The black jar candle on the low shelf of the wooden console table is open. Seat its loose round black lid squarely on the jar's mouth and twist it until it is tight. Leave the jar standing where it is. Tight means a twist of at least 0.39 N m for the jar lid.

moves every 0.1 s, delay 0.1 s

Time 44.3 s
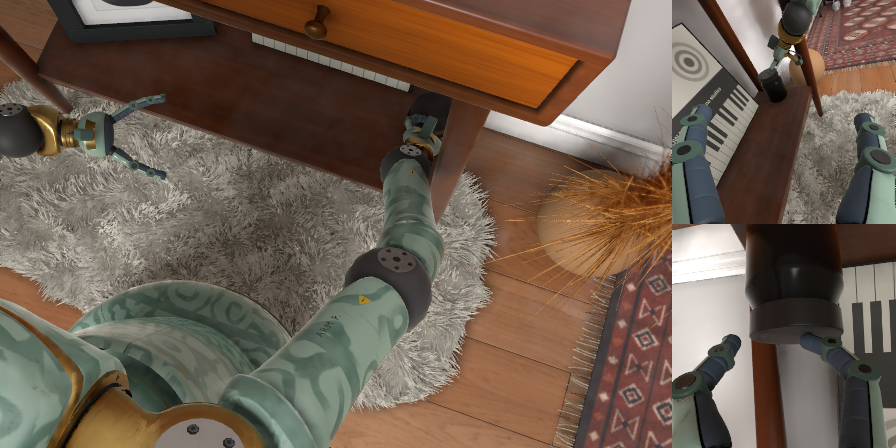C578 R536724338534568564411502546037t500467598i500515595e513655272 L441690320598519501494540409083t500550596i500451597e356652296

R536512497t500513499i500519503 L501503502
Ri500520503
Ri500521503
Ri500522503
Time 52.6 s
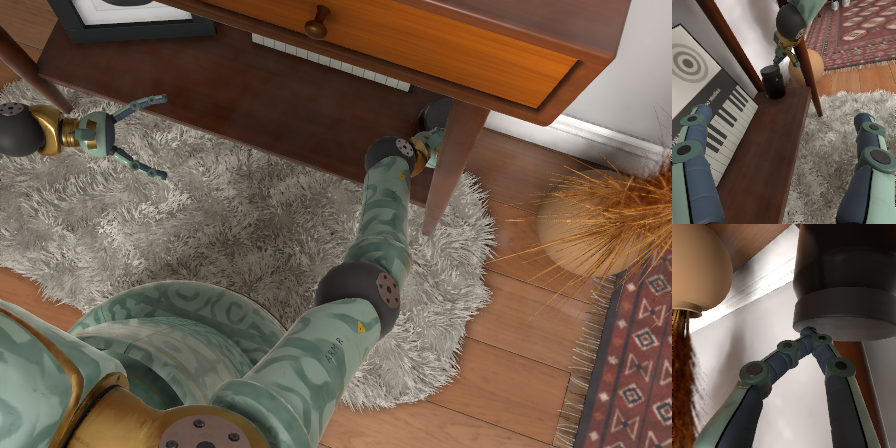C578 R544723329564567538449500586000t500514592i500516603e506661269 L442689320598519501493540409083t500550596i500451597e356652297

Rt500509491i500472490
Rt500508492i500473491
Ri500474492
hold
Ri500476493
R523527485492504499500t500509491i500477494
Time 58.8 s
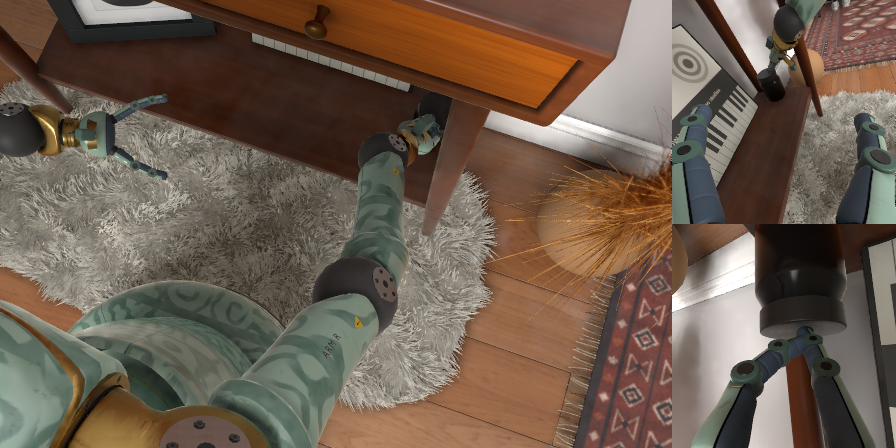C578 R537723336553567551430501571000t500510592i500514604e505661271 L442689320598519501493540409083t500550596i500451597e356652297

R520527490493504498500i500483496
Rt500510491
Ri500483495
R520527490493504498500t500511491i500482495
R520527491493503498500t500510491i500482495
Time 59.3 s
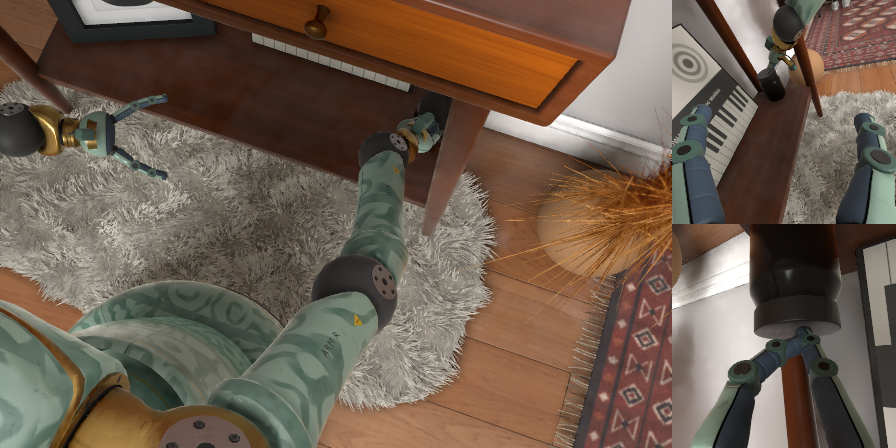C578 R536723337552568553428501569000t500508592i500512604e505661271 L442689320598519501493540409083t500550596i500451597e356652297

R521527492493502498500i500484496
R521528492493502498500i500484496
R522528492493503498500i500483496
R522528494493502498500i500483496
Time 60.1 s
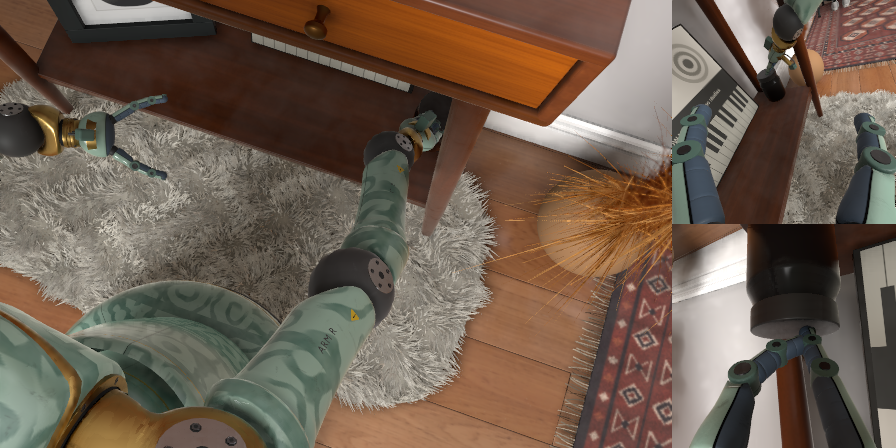C578 R537723338549568554425502566000t500510591i500516604e504660273 L442689320598519501493540409083t500550596i500451597e356652297

R531529483i500475493
Ri500466491
Rt500503497i500458491
Rt500503499i500453491
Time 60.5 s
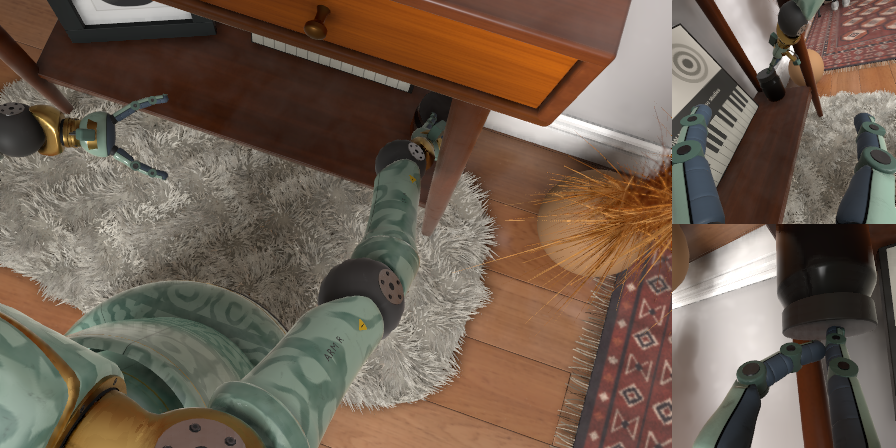C578 R542724334551568552427502568005t500517586i500533603e507660270 L442689320598519501493540409083t500550596i500451597e357652297

R530528482492507497500t500504500i500451490
Rt500503500i500450489
Ri500451488
Ri500452489 L503502501
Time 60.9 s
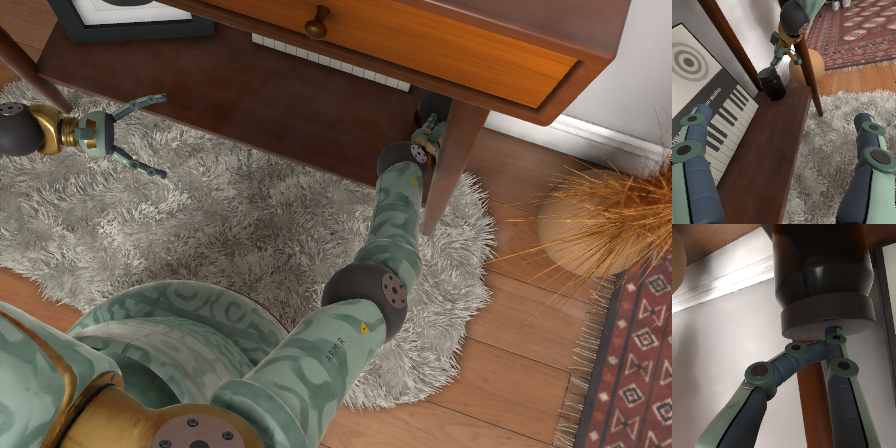C578 R541724334549569554427499568001t500520586i500532603e508661269 L441690321598519501493540409083t500550596i500451597e356652297

R532527482i500453488
Ri500454487
R531528481492507497500t500502498i500454486 L503504503
R532530481492507498500 L503504503
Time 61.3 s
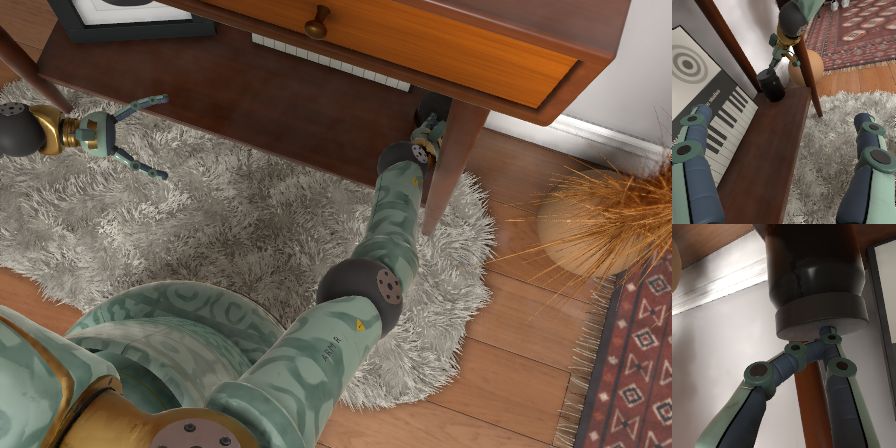C578 R541724335547569555427496568000t500519587i500528604e507660270 L442689320598519501493540409083t500550596i500451597e357652297

R533530481t500502498i500458485 L500503502
Ri500460484
R535531479489508495500
R533530480492508498500i500463485
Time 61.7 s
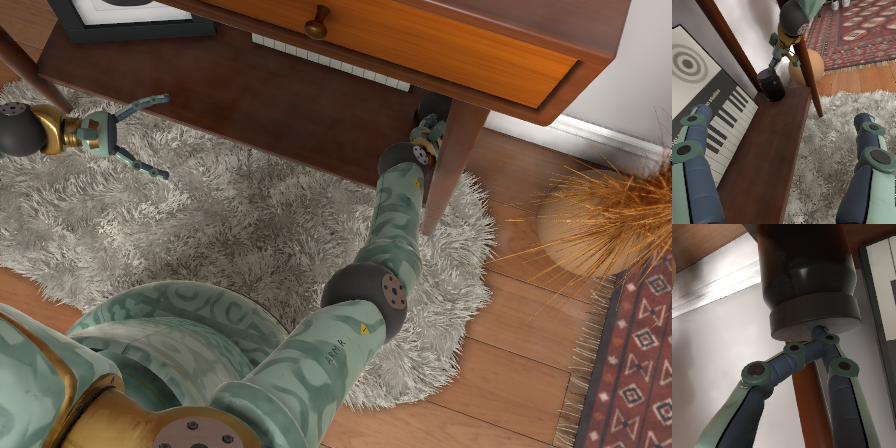C578 R540724336544569557426492567000t500518588i500521603e507660270 L442689320598519501493540409083t500550596i500451597e357652297

R534530477491508497500i500466486 L501504503
R534530478t500504496i500468487 L501503502500500500500
R531528480492507498500i500469488 L501503501
R532528479492508497500i500471489 L502504503
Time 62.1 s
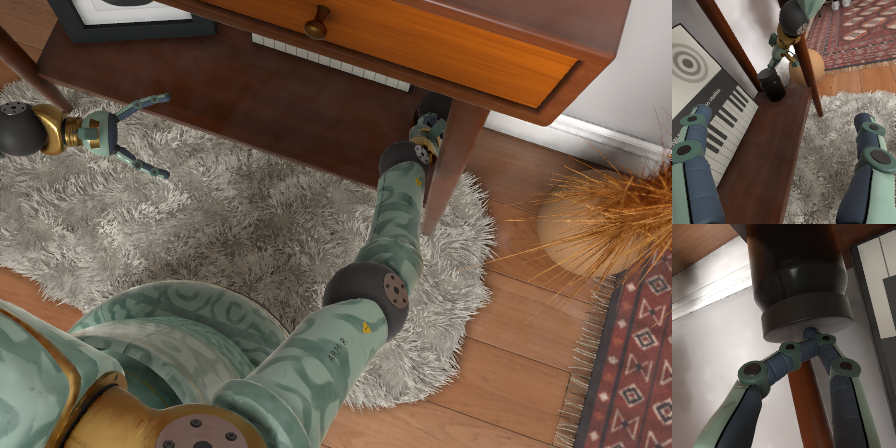C578 R539724337542569559426489566000t500515589i500516602e507660270 L442689320598519501493540409083t500550596i500451597e357652297

Ri500473491 L501503503
R532528479i500472491
R534527475t500506495i500475492
Ri500475493
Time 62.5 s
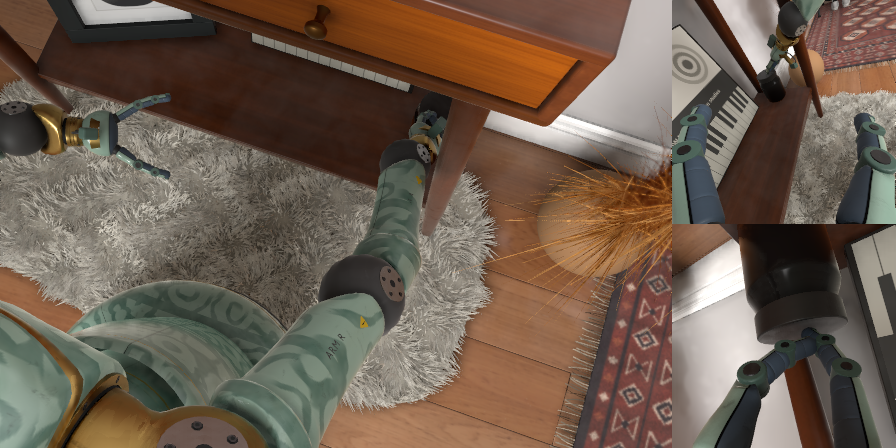C578 R539724337541569559426487566000t500514590i500516602e507660271 L443689320598520501493540409083t500550596i500451597e357652297

R530529482492507498500i500475493
R531526479492507497500i500477494 L502503502
Ri500479495
R532527478t500506494i500480495 L500503502
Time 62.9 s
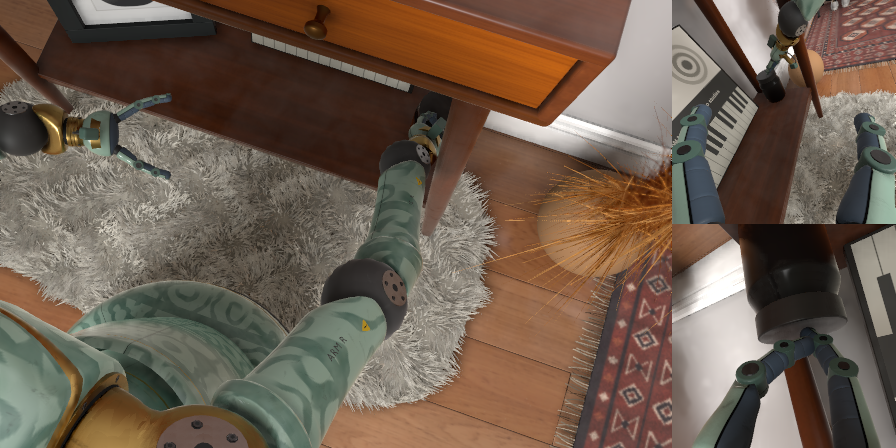C578 R539724337541569560426486566000t500513591i500515602e508661269 L443689321598520501493540409083t500550596i500451597e357652297

Ri500481496
R533527476491508495500i500483496
Ri500484497
R532527479t500505495 L501503501500500500500
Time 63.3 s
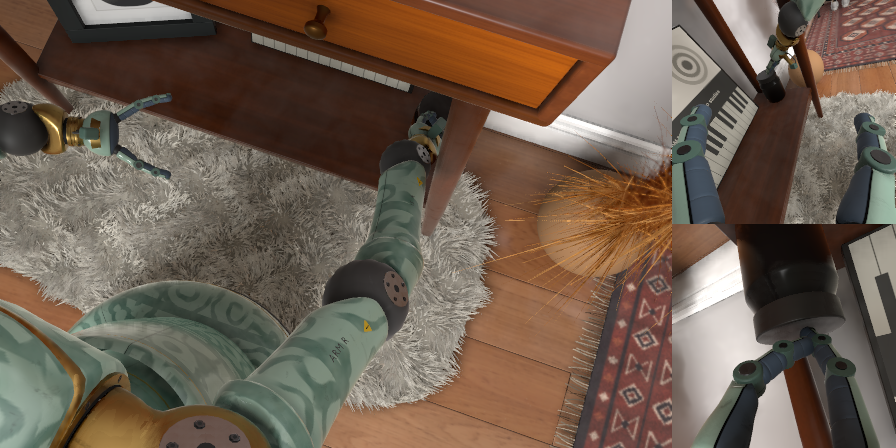C578 R539724337541569559427486567000t500513590i500516603e508661269 L443689321598520501493540409083t500550596i500451597e357652297

R529526481492507497500t500506495i500483498 L502504502
Ri500485498
R531527480t500507494i500485498 L501503502
R529526480492507497500
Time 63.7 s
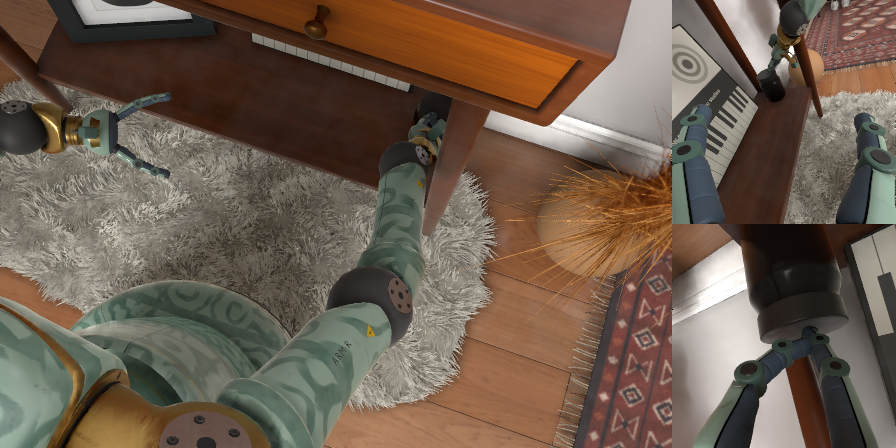C578 R538724337540569560427485567000t500512591i500516604e508661269 L442689321598519501493540409083t500550596i500451597e357652298

L501504503
R531526479
hold
R531526476491508496500i500484496 L502503503
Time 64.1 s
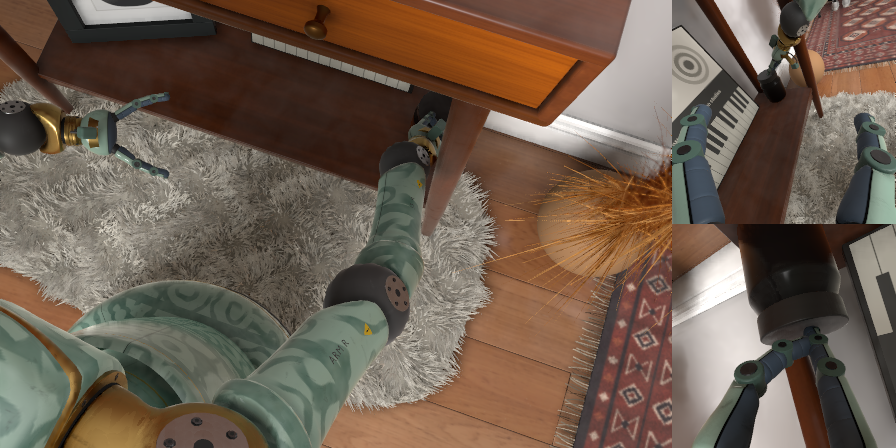C578 R538724338540569560427484567000t500512591i500516604e507660270 L443689320598519501493540409083t500550596i500451597e357652297

R534526472491509496500
R530525479t500506495i500481495 L500503502
Rt500505496i500479495 L502503501
R527525482i500478495 L503503500
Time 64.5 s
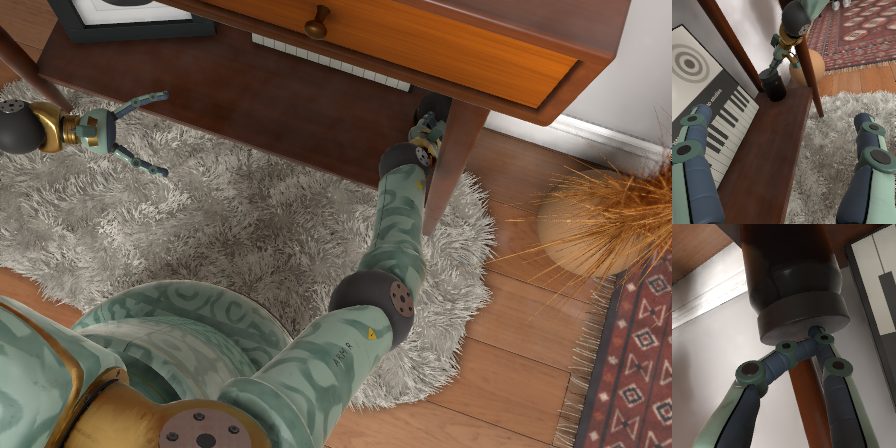C578 R539724336541569559428484568000t500514589i500521604e509661267 L442689321598520501493540409083t500550596i500451597e356651297

R527524482493506498500i500478495
L501502502
Rt500503497i500478495
Ri500482496
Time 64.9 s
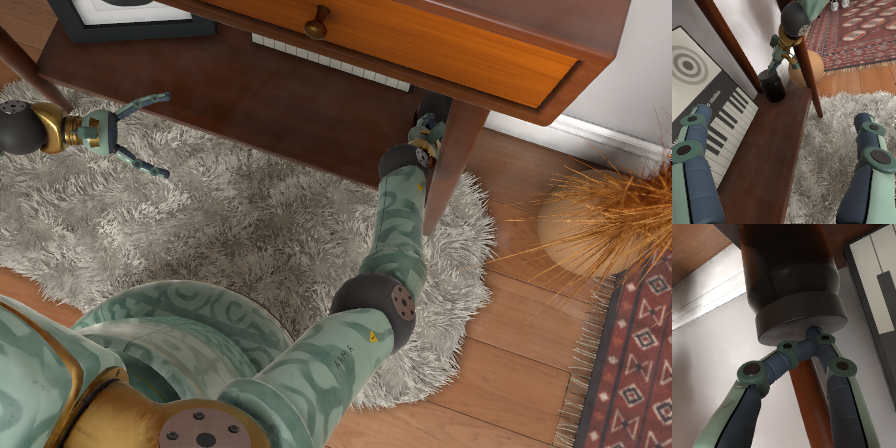C578 R538724336540569560429483568000t500515589i500519603e509662266 L443688321598520501493540409083t500550596i500451597e356651298

Ri500494500
R528524483i500497500
R522524484493506498500i500497500
R519524485i500495499
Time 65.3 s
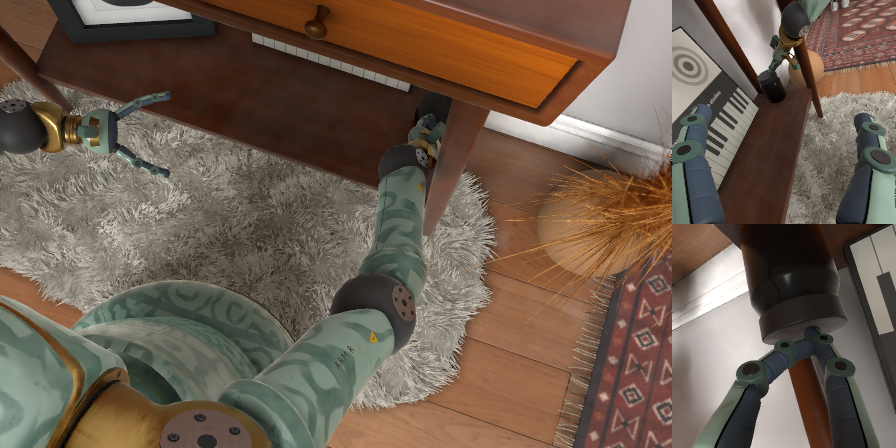C578 R538724336541570559428484568000t500514589i500519604e509662266 L443688321598520501493540409083t500550596i500451597e356651298

R516523487i500495500
R513523490i500491499
R525523485493505498500i500490499
R527523485i500489499
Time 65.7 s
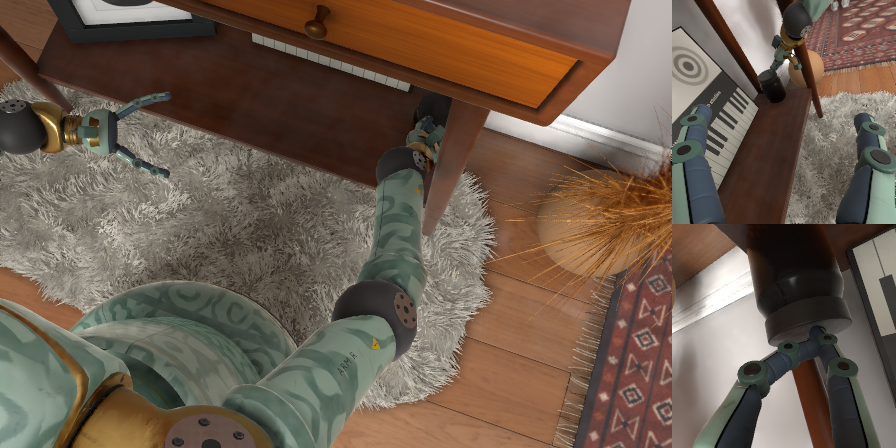C578 R538724334542570558430484569000t500516588i500521604e509662265 L443688321598520501493540409083t500550596i500451597e356651298

R522523488494505498500i500485498
R522523488i500485498
R519521489493505497500i500483497
R513517490491505494500i500482497
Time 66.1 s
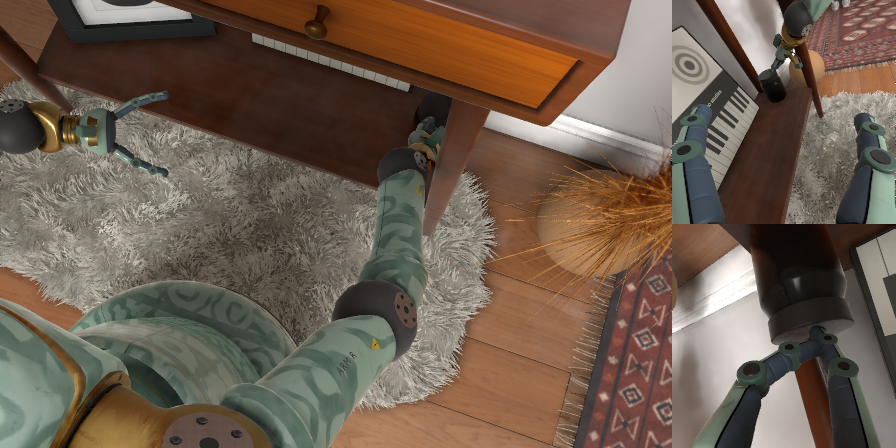C578 R538724334542570558430485569000t500516588i500521604e510662264 L442688321598520501493540409083t500550596i500451597e356651298

R508513492489504491500i500479496
R508511492489504491500i500489498
R509511492491504493500i500495500
R510512492493504494500t500504497i500497500
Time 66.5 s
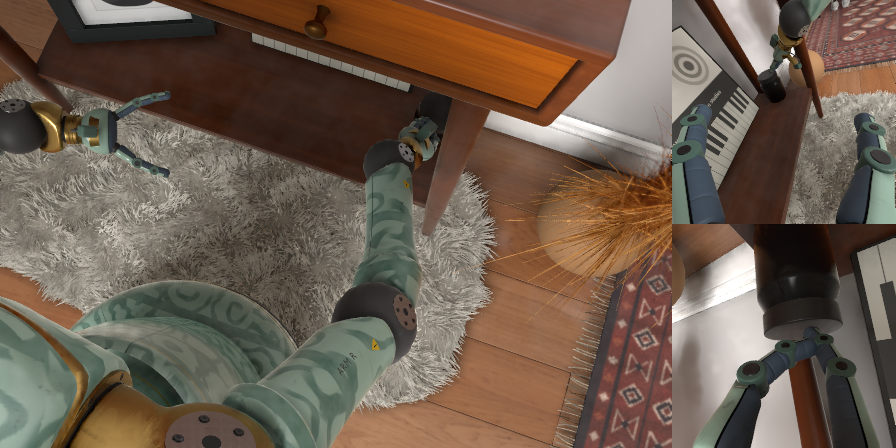C578 R536723334547570553429494570000t500514589i500518603e509663264 L443688321598520501493540409083t500550596i500451597e356651298

R512513493
R513514494i500494499
R514515494i500495499
Ri500493499
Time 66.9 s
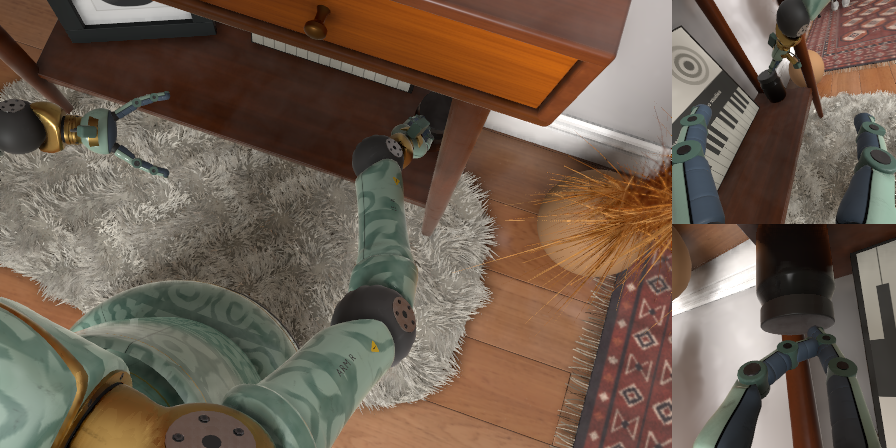C578 R534721334551569551429500571000t500515589i500520603e509663263 L443688321598520501493540409083t500550596i500451597e356651298

Ri500495500
R515516494
hold
Rt500503497i500498500
Rt500489507i500507500
Rt500469514i500521497
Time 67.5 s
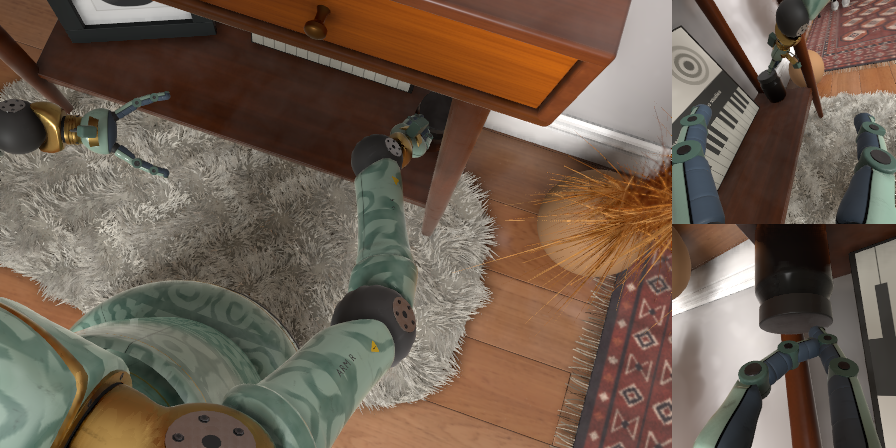C578 R534720334551569551429500571000t500516588i500522603e509663263 L443688321598520501493540409083t500550596i500451597e356651298

R515516494t500447512i500530492
Rt500440499i500527492
Rt500459493i500516494
Rt500481493i500506497
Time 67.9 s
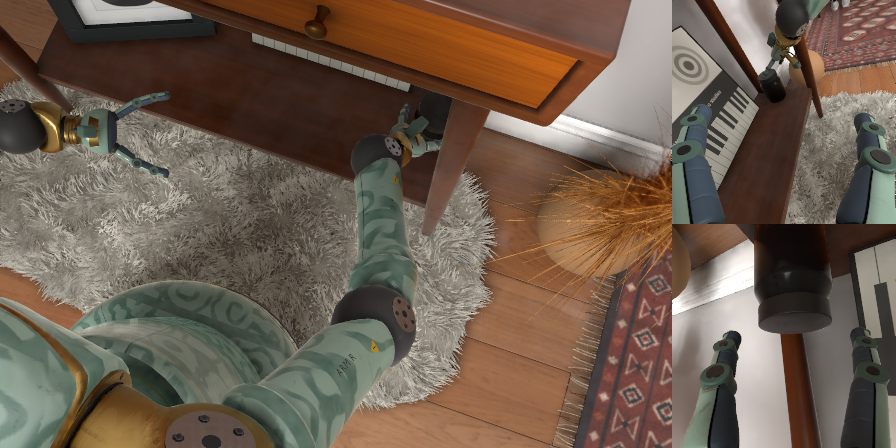C578 R534720334551569551429500571069t500466602i500546599e509663263 L443688321598520501493540409083t500550596i500451597e356651298

Ri500501500
Ri500499501
R515516495498503500500t500501501
R514515500503503502500i500498501
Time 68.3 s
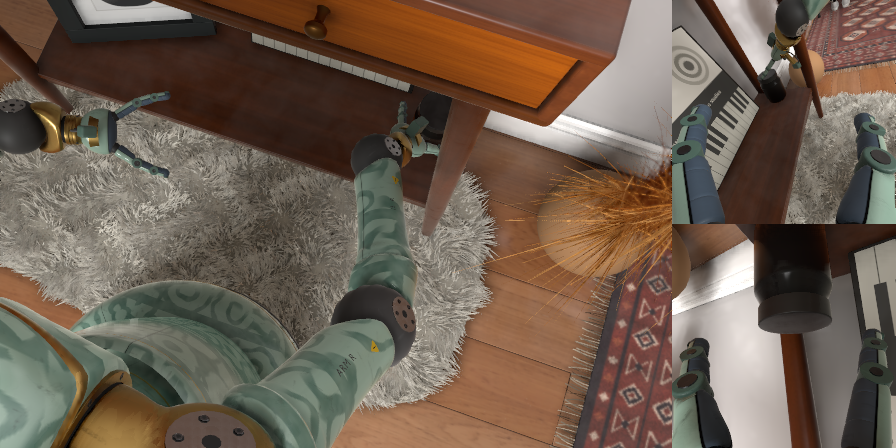C578 R533720334551569551429500571083t500448595i500553596e509663263 L443688321598520501493540409083t500550596i500451597e356651298

R514514504507504505500
R515515506509504507500
R516517505509504507500t500501500i500500499
R516519504509504507500
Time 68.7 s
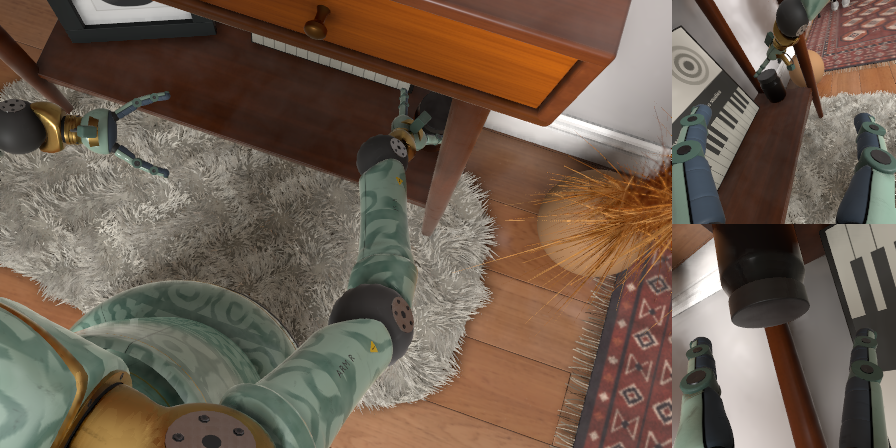C578 R533719340544564563430480569083t500449596i500549598e509663263 L443688321598520501493540409083t500550596i500451597e356651298

R517522501507505506500i500501499
R519524498503505504500t500501500i500501499
R519526495500504502500i500502498
R519528493498504501500i500503498
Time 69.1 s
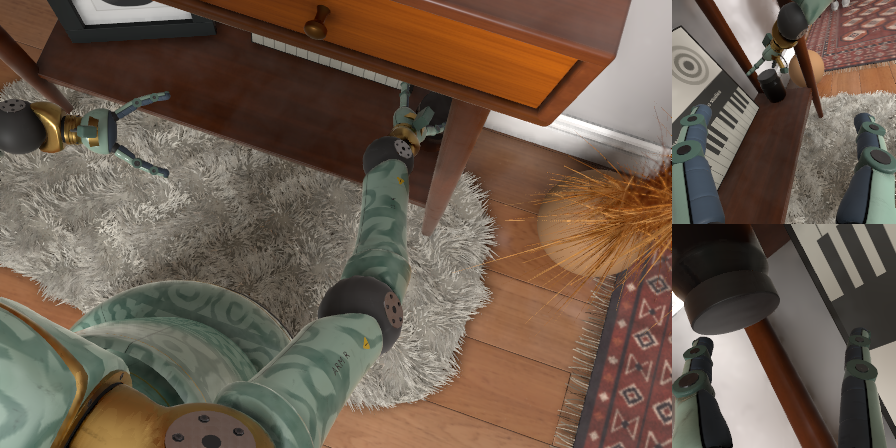C578 R532718344538557572433464564083t500450596i500547599e506664266 L443688321598520501493540409083t500550596i500451597e356651298

R519529492i500503498
Ri500503498
Ri500503498
R519527489i500503498
Ri500504498
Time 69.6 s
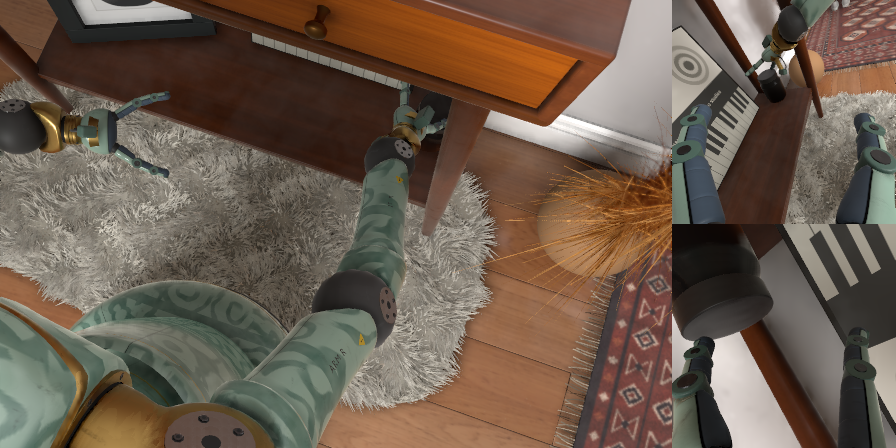C578 R532718345536555575433460562083t500451597i500546599e504664267 L443688321598520501493540409083t500550596i500451597e356651298

hold
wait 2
R519526491
R519525492
Ri500503498
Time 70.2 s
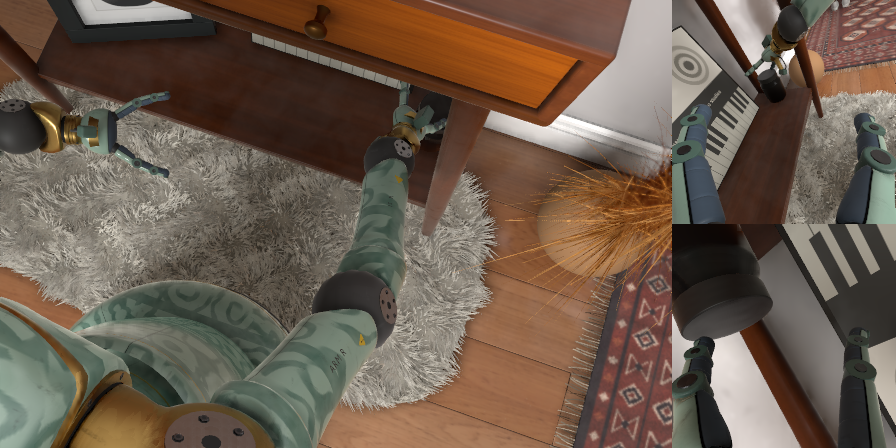C578 R532718345537556575433460563083t500451597i500546599e504664267 L443688321598520501493540409083t500550596i500451597e356651298

Ri500503498
Ri500503498
Ri500503498
R520528489i500504498
hold
R520529488
R520530488
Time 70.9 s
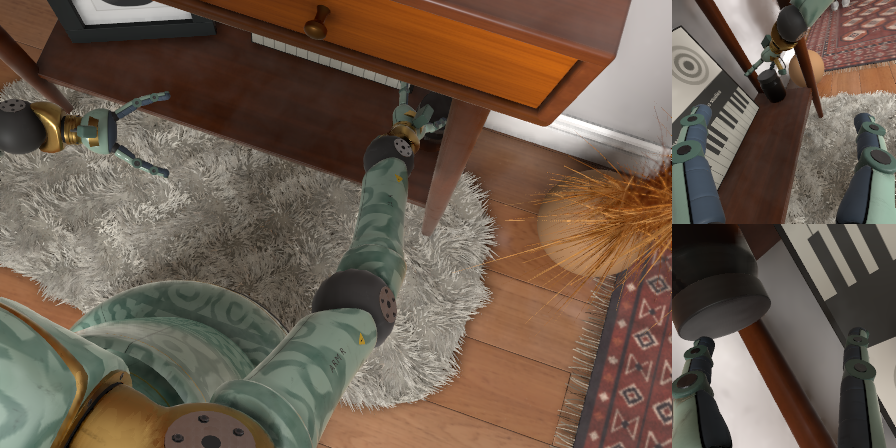C578 R532718345536556575433460562083t500451597i500546599e504664267 L443688321598520501493540409083t500550596i500451597e356651298

R520530489
hold
R520529490
R519529490i500503498
